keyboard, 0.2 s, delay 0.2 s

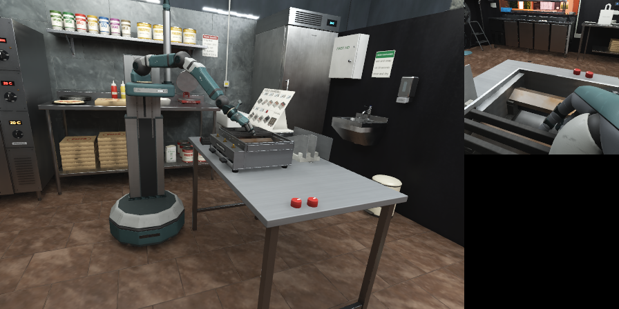R 123 275 1368, 57 79 23, 37 0 -93, 27, tips 14 18 124, 14 75 125, 7 45 63. Base. Camera 1205, 2 29 96, 100 -6 0

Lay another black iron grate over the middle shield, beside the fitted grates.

> z3
